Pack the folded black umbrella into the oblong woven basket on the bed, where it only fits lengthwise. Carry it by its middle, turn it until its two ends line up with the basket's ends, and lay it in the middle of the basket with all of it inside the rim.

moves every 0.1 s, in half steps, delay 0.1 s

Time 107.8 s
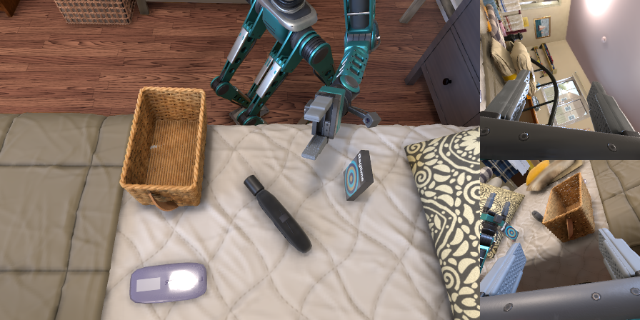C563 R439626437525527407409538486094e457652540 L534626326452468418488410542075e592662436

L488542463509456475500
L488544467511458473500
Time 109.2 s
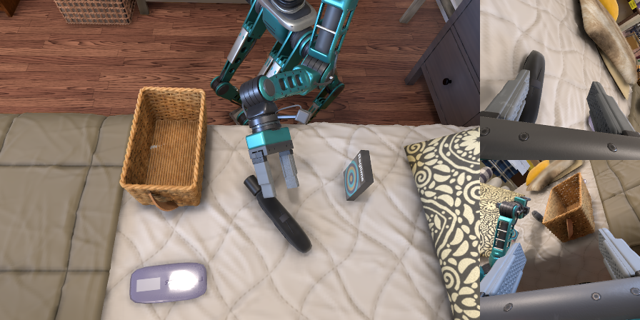C563 R439626437525527407409538486094e457653540 L525657312527546416431448449075e557666407

L494528501549498486500
L496526500549502486500e442476470
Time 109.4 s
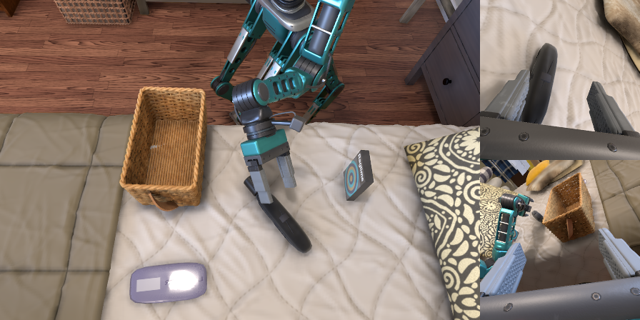C563 R439626437525527407409538486094e457652540 L524660312532560426430462440075e550663403

L494522501547506487500e433474481
L494520503543510487500e434474489
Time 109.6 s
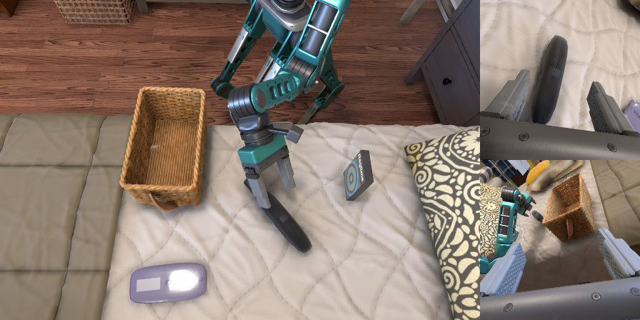C563 R439626437525527407408538486094e457652540 L524663312534570438427478435075e544661399

L496516500535512488500e447476494
L496512500525512491500e459480497
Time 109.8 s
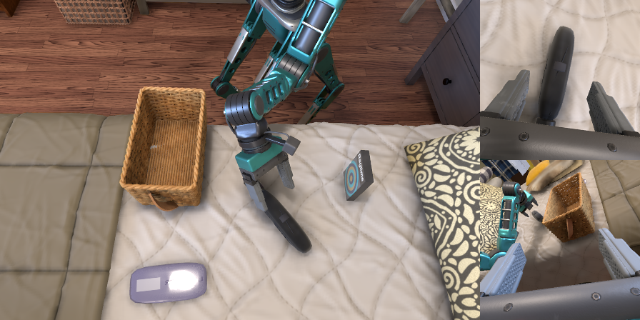C563 R439626437525527407409538486094e457652540 L523665312535578448424492436075e537658398

L498506500513508494500e476488499
hold
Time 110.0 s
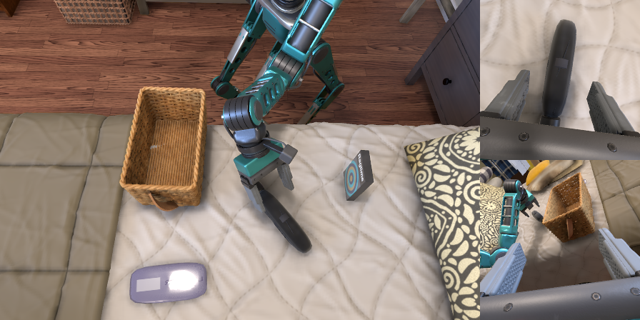C563 R439626437525527407409538486094e457652540 L523666312536581453421499439075e532656398

L500500500500500500500
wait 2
L506508495e494500503
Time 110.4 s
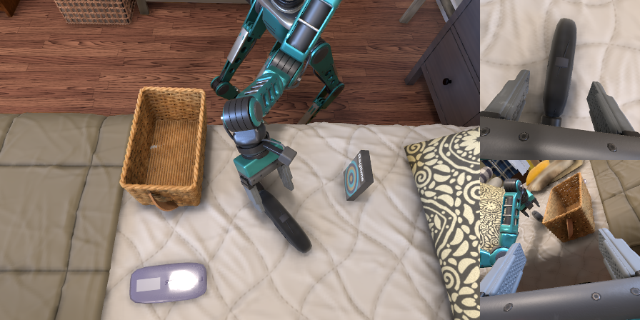C563 R439626437525527407409538486094e457652540 L523666312536581453421500439075e531655398

L511522487e489500507
L516538478e496500504
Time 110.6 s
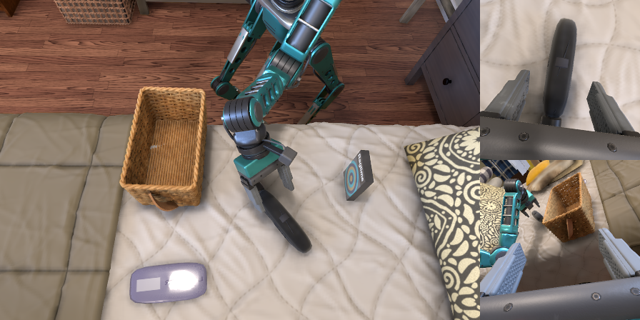C563 R439626437525527407409538486094e457652540 L523667312536581453421500439075e531655398

L523552469
L527554469
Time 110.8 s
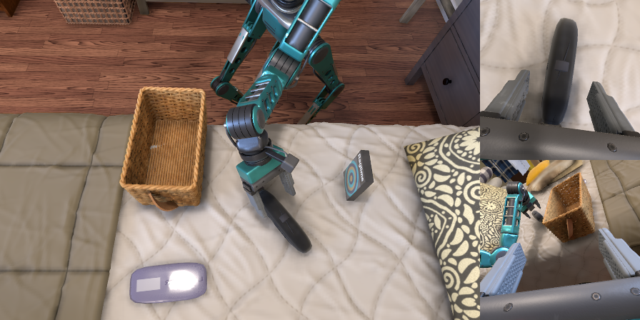C563 R439626437525527407409538486094e457653540 L524670310536581453421500439075e530655399

L521546473
L516534480
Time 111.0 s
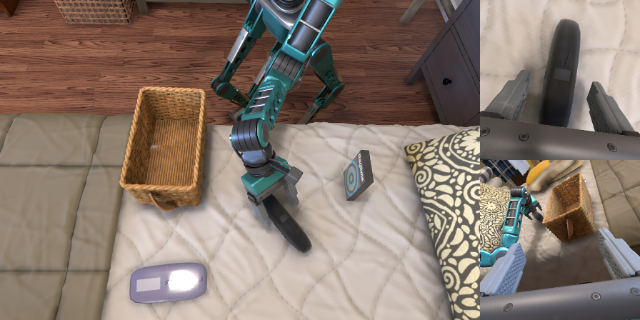C563 R439626437525527407409538486094e457652540 L528677306536581454421500439075e532656397

L512526485
L507516491
